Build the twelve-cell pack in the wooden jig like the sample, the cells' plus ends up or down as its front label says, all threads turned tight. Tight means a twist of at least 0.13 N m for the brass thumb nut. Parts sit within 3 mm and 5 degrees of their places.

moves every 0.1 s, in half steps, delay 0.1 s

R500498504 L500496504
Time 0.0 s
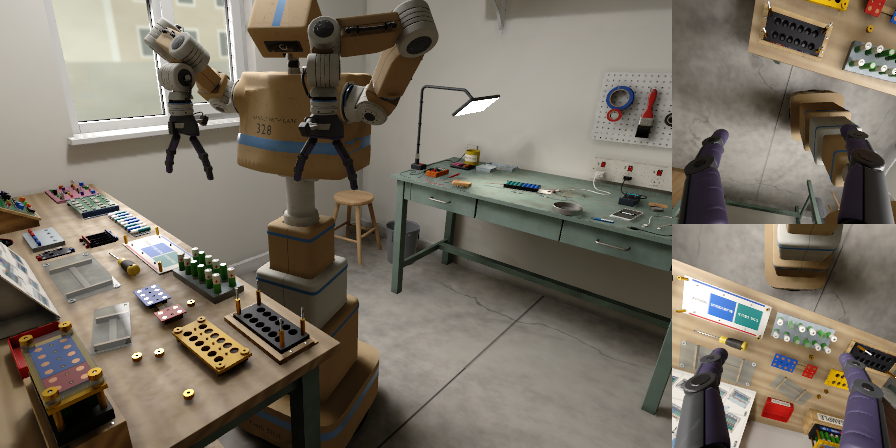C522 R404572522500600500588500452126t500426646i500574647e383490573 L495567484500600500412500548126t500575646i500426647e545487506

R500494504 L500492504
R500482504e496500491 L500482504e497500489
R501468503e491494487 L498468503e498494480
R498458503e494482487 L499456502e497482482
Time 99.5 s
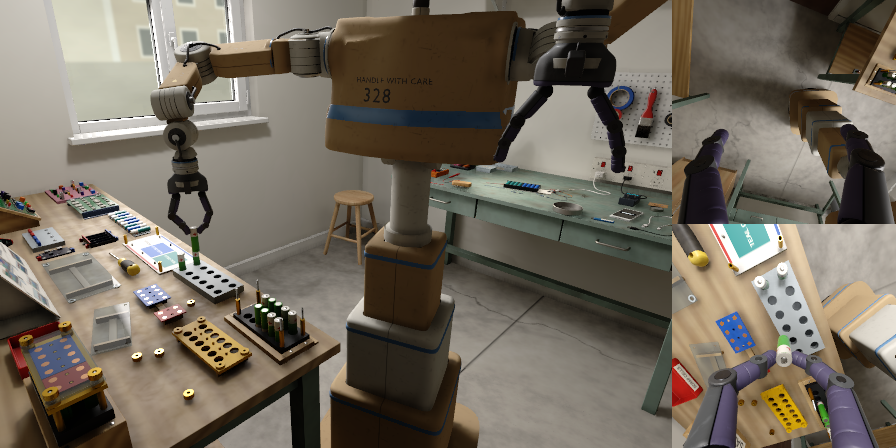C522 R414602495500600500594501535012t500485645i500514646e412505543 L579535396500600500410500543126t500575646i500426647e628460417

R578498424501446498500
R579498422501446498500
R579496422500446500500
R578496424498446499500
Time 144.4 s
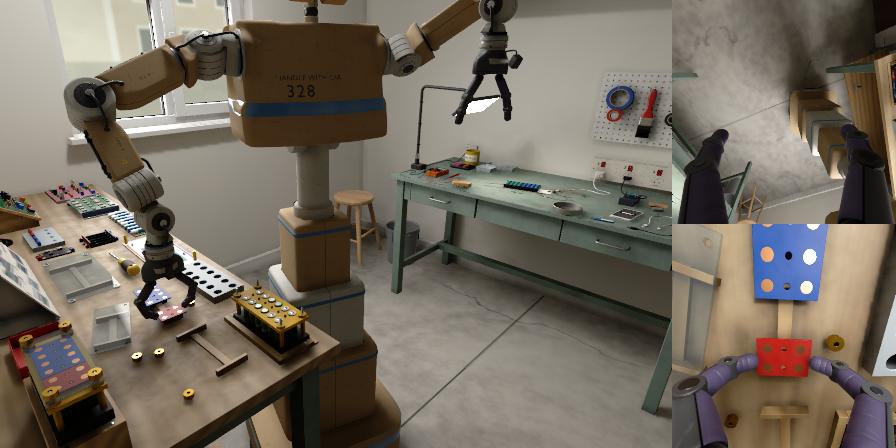C522 R404641462500600500572500569054t500464635i500535635e375525476 L590535507500600500409500459126t500575646i500426647e606460558

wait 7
Rt500499500
hold
hold
R499500502t500503499i500497499
R499502502t500506498i500493498
hold
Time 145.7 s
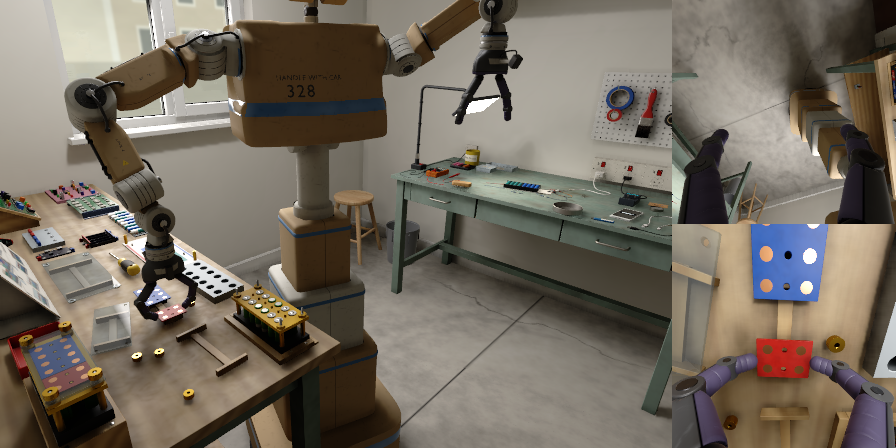C522 R404641462500600500572500569055t500464635i500535635e375525476 L590535507500600500409500459126t500575646i500426647e606460558

R501500503t500504499
hold
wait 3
R501490503
R501478503
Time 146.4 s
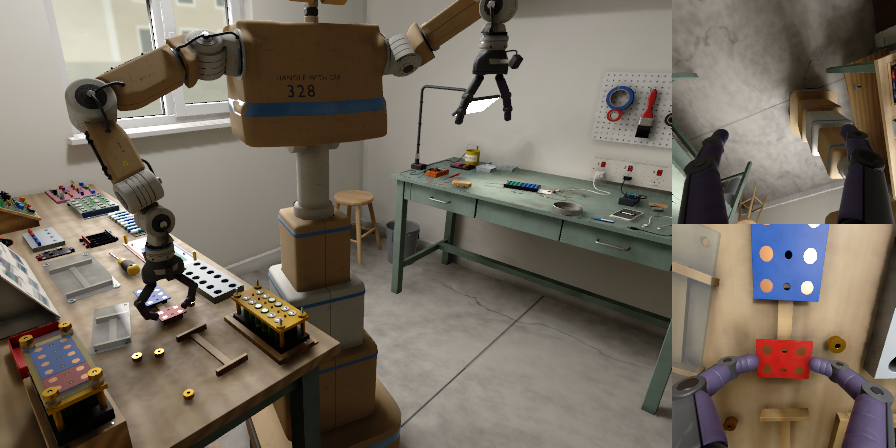C522 R404641462500600500572500569052t500465634i500534634e375526476 L590535507500600500409500459126t500575646i500426647e606460558

R499458502t500503499
R501436503t500504499i500495499
R501412503t500505498i500494498
R504396500t500506498i500492497
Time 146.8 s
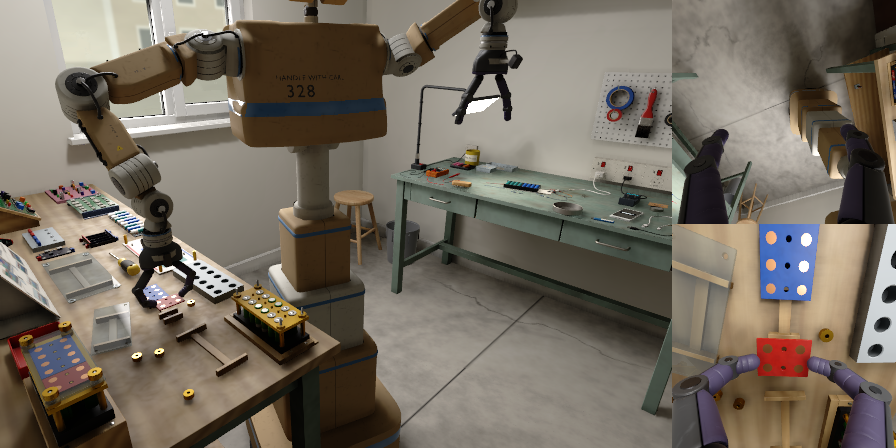C522 R404631462500600500573500569050t500466634i500533634e372521477 L590535507500600500409500459126t500575646i500426647e606460558

R522398495i500491497
R548416488t500507497i500490496
R575452478e548498450
R596482471e576514432
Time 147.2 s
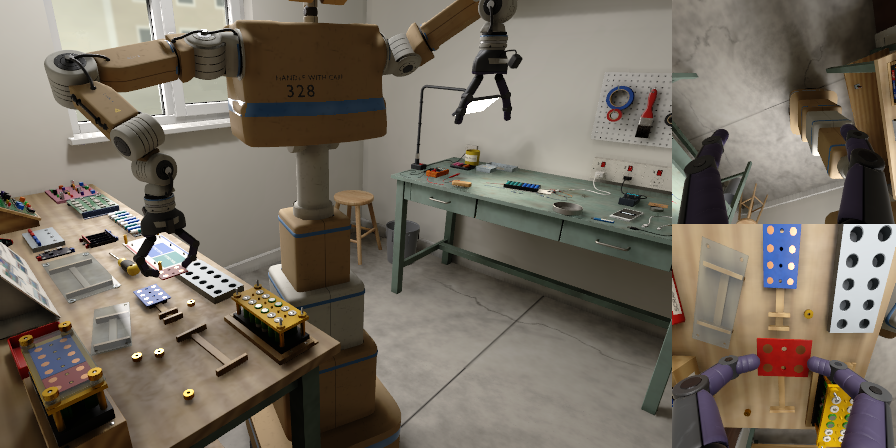C522 R411612460501600499573500569050t500466633i500533634e368512478 L590535507500600500409500459126t500575646i500426647e606460558

R608494466
R606498470
R605496471
R607496473
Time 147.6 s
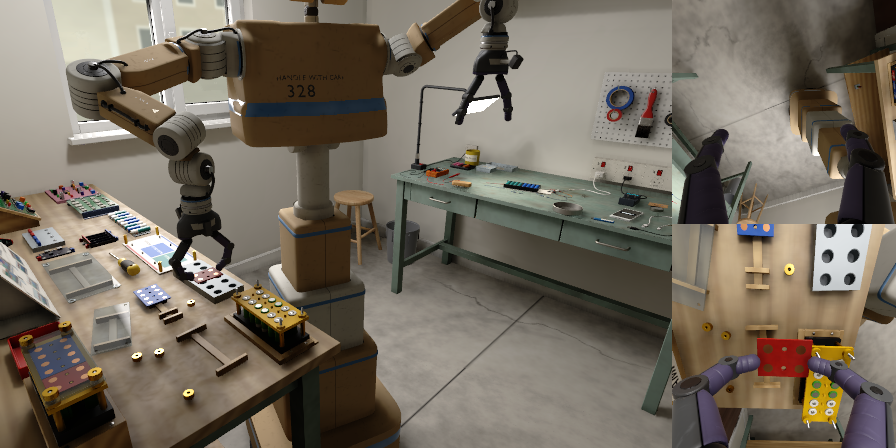C522 R434612452500600500573500569050t500466633i500533634e385516465 L590535507500600500409500459126t500575646i500426647e606460558

R606498470500498500500
R605498469
R605496469
R601498471
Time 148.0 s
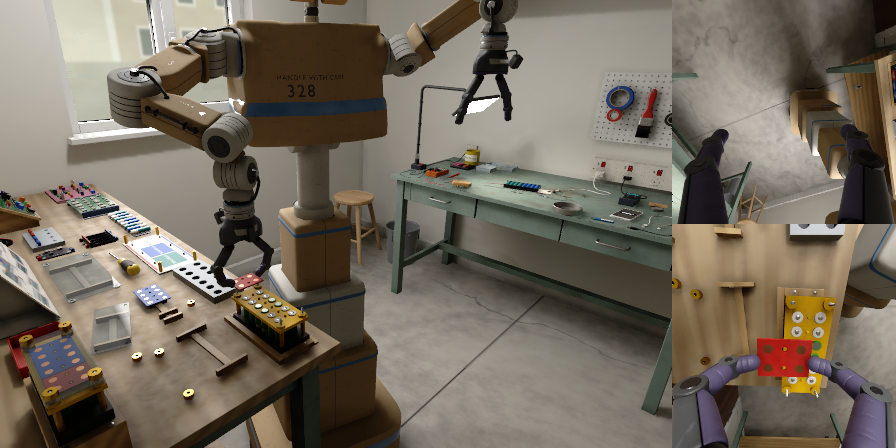C522 R457612445500600501572500569050t500466633i500533634e407519457 L590535507500600500409500459126t500575646i500426647e606460558

R580508477
R556520486
R526534493
R507544497
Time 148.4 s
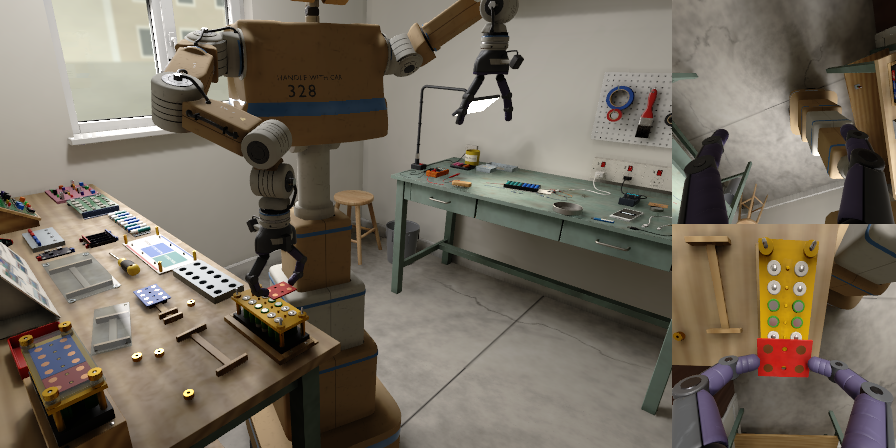C522 R473615441500600501572500570050t500466633i500533634e426521456 L591535507500600500409500459126t500575646i500426647e606460559

R497546501
R496538502
R498522503
hold
